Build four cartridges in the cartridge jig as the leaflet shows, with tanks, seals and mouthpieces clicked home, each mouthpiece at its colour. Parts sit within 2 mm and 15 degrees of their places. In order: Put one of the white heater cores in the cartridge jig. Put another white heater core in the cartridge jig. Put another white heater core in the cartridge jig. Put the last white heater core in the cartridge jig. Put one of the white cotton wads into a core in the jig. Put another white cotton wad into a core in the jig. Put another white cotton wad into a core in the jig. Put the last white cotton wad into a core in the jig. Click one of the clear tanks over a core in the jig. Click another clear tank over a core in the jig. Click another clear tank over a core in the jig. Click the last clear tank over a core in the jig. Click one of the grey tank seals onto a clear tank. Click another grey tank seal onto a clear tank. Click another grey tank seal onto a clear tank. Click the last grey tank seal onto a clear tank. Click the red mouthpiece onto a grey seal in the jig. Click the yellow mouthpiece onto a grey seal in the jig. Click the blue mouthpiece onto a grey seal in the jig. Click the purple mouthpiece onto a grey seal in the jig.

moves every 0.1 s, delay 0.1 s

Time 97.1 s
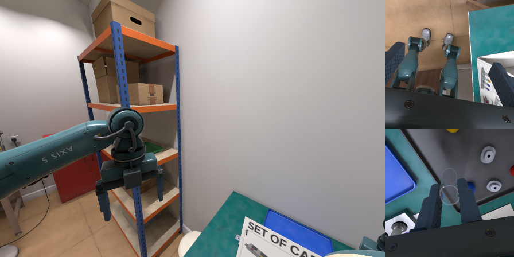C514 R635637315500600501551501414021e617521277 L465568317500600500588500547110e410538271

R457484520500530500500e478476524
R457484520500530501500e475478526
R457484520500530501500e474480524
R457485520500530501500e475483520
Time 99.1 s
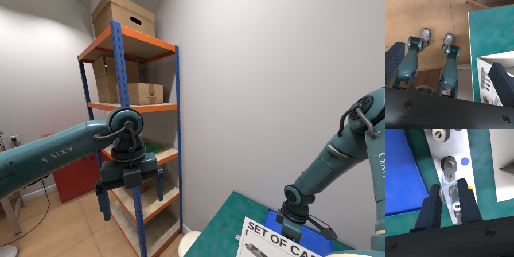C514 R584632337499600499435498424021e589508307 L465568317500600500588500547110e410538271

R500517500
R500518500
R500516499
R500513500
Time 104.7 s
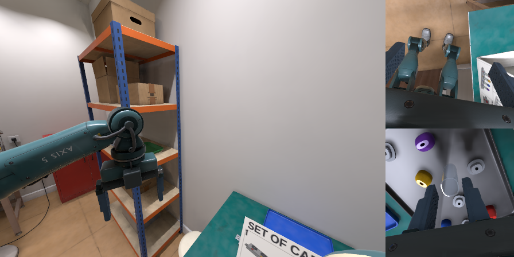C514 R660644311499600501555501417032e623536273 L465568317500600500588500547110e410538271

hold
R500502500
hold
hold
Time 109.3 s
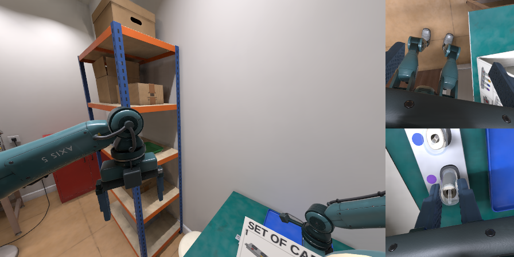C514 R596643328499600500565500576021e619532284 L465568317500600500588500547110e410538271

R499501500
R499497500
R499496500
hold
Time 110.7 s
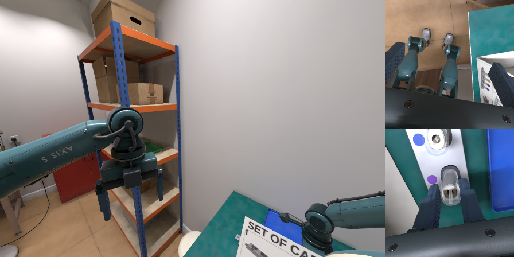C514 R595643328499600500565501576029e619532283 L465568317500600500588500547110e410538271

hold
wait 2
R504482499500507500500
R509466497500514500500
R523468491500521500500
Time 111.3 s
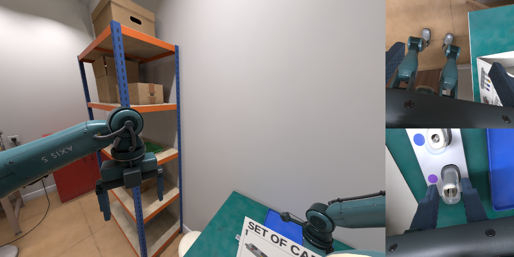C514 R596640327498600500568501573029e619530281 L465568317500600500588500547110e410537270

R537480486500527500500
R546494484500530500500
R549505483499529500500
R549509482499529500500
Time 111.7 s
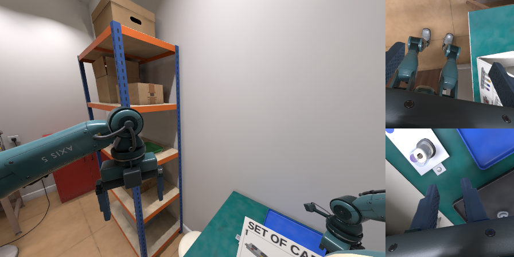C514 R610631322499600501591501542029e618520272 L465568317500600500588500547110e410538271

R548510482500529500500
R549510482500529500500
R549511482500529500500
R549511482500529499500
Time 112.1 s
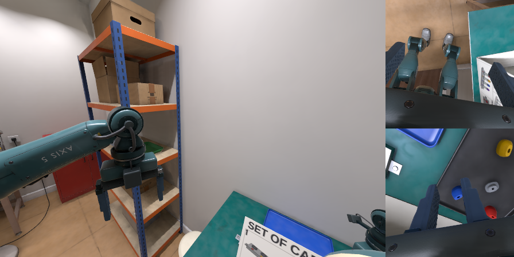C514 R632635315498600501600502498029e619522268 L465568317500600500588500547110e410538271

R548511482500529499500
R546513483500529500500
R542515484499527500500
R531518488499522499500
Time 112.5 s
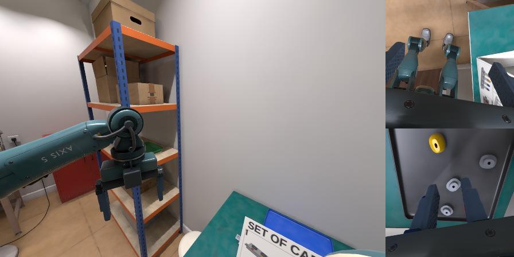C514 R654640307499600501589502455029e622530267 L465568317500600500588500547110e410538271

R519519493500516499500
R509512498500508499500
hold
hold
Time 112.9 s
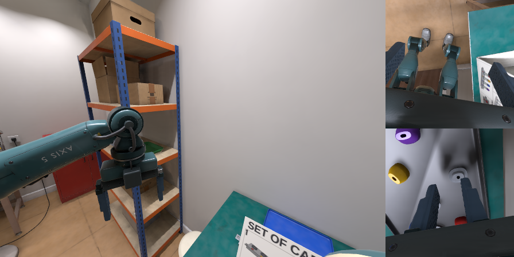C514 R663647304499600501575501434029e623538270 L465568317500600500588500547110e410537271

hold
R504507497500500500500e502509495
R508514494e503517494
R506516496e502517496
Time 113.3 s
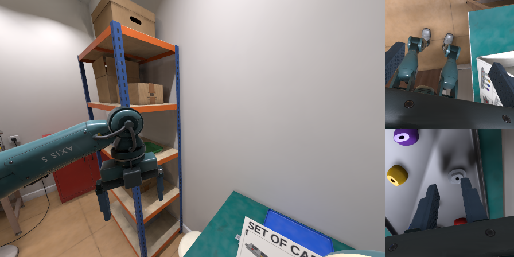C514 R664649303500600501575501434029e624540270 L465568317500600500588500547110e410538271

R502514499e502515498
R500508500500501500500
hold
hold
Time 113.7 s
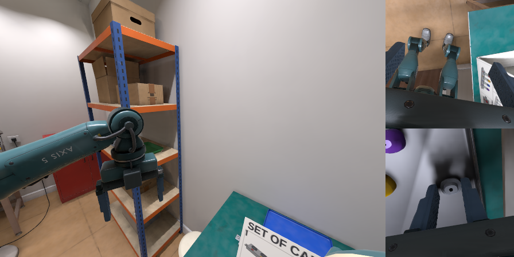C514 R666655302499600501575501433029e625547269 L465568317500600500588500547110e410538271

hold
R500500500500500500471
hold
hold
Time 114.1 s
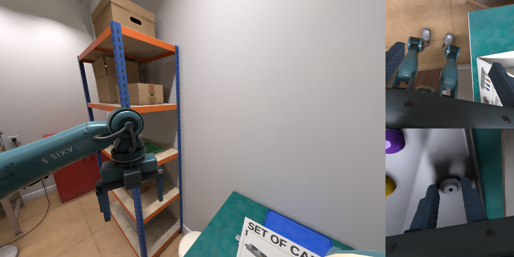C514 R666655302499600501574501433026e625546269 L465568317500600500588500547110e410538271

hold
hold
hold
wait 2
R494486502
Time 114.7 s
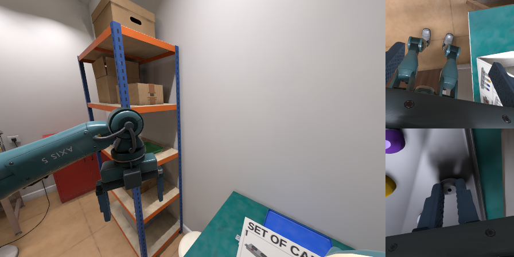C514 R666655302499600501574501433017e625546269 L465568317500600500588500547110e410538271

R486473507
R474474514
R463482521
R457487524500499500500
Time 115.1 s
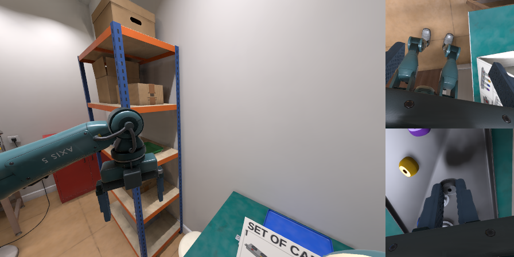C514 R657645307500600501574501433017e624537267 L465568317500600500588500547110e410538271

R456489524
R455491524
R456491524
R456491524
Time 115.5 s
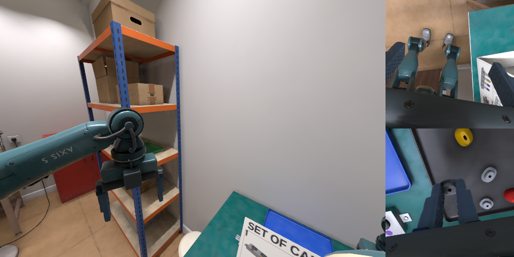C514 R637641317500600500575500434017e621528271 L465568317499600500588500547110e410538271

R456491523
R455491524
R455491524
R456491524
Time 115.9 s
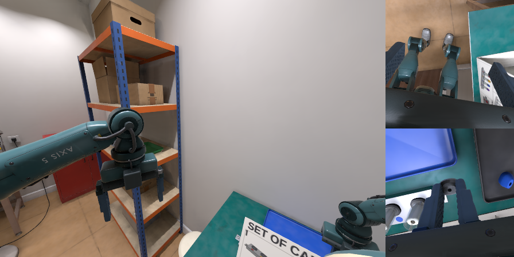C514 R617636327500600500575500434017e619525276 L465568317499600500588500547110e410538271

R456491524
R456491524500499501500
R457491524
R456491524
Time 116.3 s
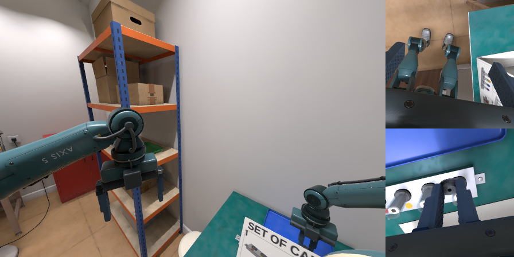C514 R598632338499600500576501435017e618528283 L465568317499600500588500547110e410538271

R456492524
R456492523
R456492523
R457494524
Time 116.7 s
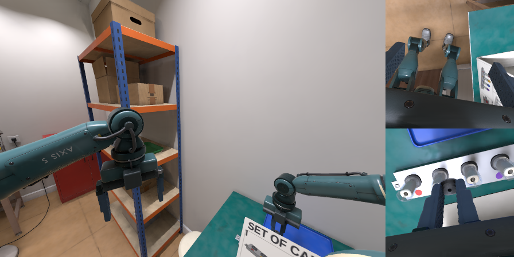C514 R578628348499600500576501435017e617539291 L465568317499600500588500547110e410538271

R459498522
R469506516
R481512510
R491510505
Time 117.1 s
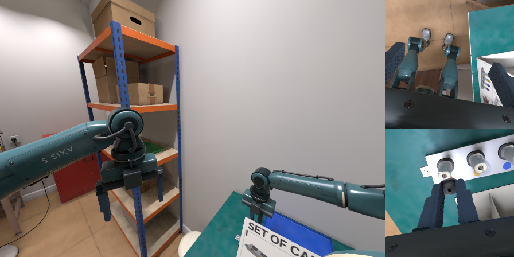C514 R563629356499600499576501435017e612556300 L465568317500600500588500547110e410538271

hold
hold
hold
R500502498500499500500
R500504498499498499500
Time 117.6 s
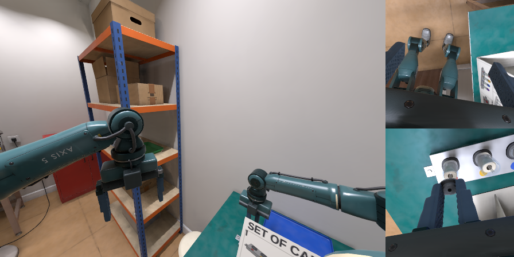C514 R561631357499600500576501435017e611559302 L465568317500600500588500547110e410538271

R500505499499498499500
R500505500
R500505499
R499506499
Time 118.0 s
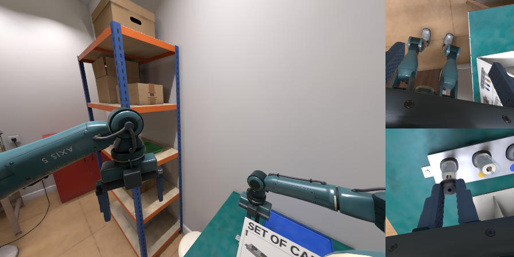C514 R561633356500600499577500437017e610560303 L465568317500600500588500547110e410538271

R499507500
R500508500
R500508500
R500508500
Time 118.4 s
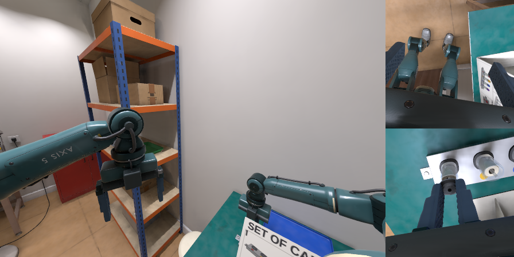C514 R561636356499600499577500437017e610561303 L465568317500600500588500547110e410538271

R500508500
R500506500
R500505499
hold
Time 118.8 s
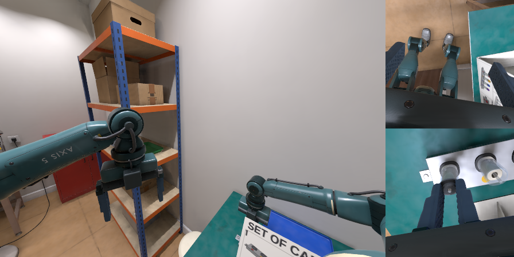C514 R561638357500600499577500436017e610562303 L465568317500600500588500547110e410538271

R500501499
R500498499
R500497499
R500497500
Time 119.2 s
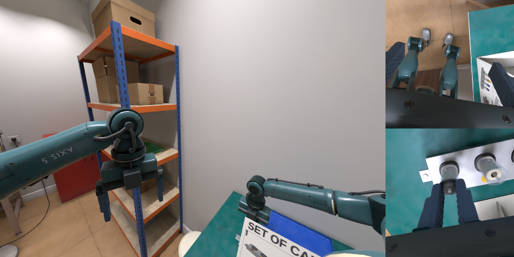C514 R561638356500600499577500437017e610562303 L465568317500600500588500547110e409538271

hold
hold
hold
R500502500
R500504500
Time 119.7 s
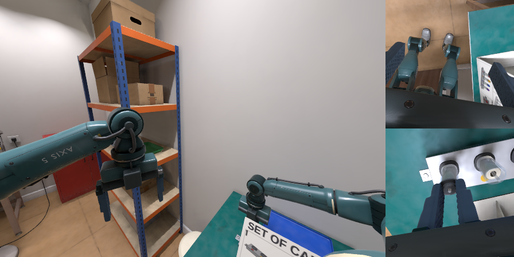C514 R561637356500600499577500437017e610562303 L465568317500600500588500547110e410538271

hold
hold
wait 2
R500501500500500500515
R500501500500500500508
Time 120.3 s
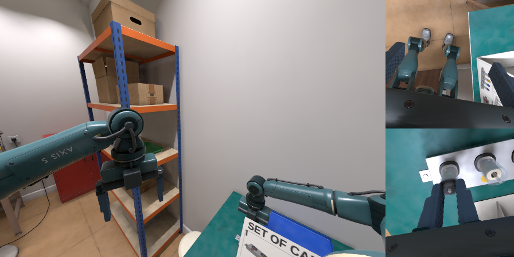C514 R561638356499600499577500437017e610562303 L465568317500600500588500547110e410538271

hold
hold
hold
hold
R508488498500503500500
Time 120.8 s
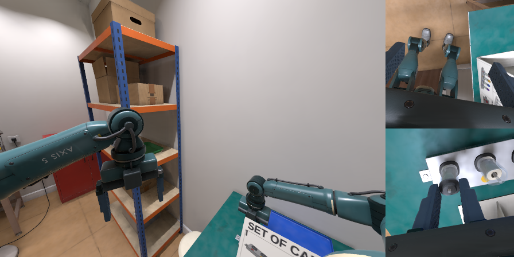C514 R561638356499600499577500437025e610562303 L465568317500600500588500547110e410538271

R518478496500506500500
R531483493500508500500
R542494489500510500500
R548501487500511500500
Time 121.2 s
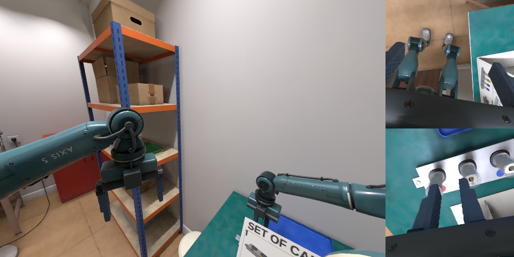C514 R571632354499600499571500429025e614554299 L465568317500600500588500547110e410538271

R548504486500511501500
R547505483500512501500e505471482
R546505480500512500500
R544506477500511500500
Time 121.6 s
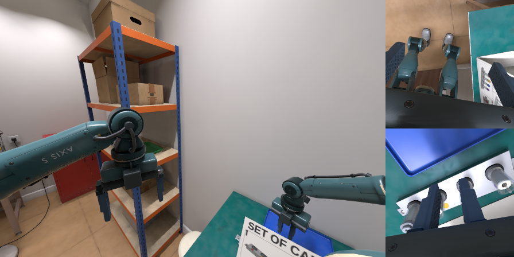C514 R593634347498600499557500418025e617538291 L465568317500600500588500547110e410538271

R543506473500511499500
R540506471500512499500
R537506468500512500500
R535506465500511500500
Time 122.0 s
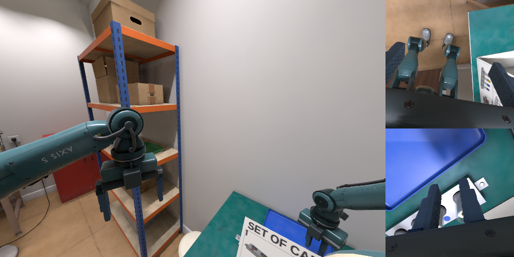C514 R611636335499600500541500409025e617528284 L465568317500600500588500547110e410538271

R532506462500511500500
R529505459500511500500
R526505458500511500500
R523506456500512500500
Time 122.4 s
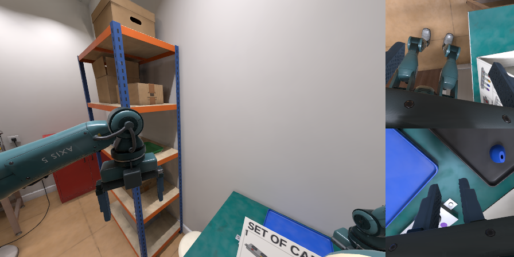C514 R625639318499600500525501403025e618522277 L465568317500600500588500547110e410538271

R521507455500512500500
R518509457500511500500
R516511460500510500500
R512515470500508500500
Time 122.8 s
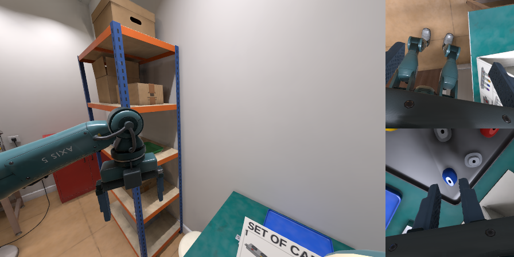C514 R634643299499600501507501400025e619520269 L465568317500600500588500547110e410538271

R508517482499506500500
R503511492499503500500
hold
R500500500
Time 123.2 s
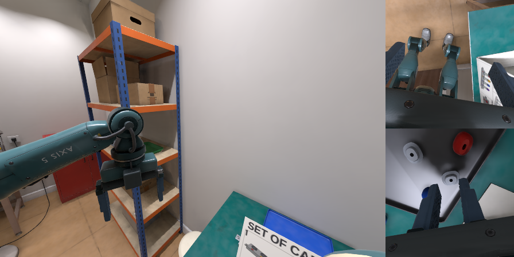C514 R637648292499600501499501400025e620524266 L465568317500600500588500547110e409538271

hold
R500502500500500500497
R500508500500500500497
R500514499500499499500
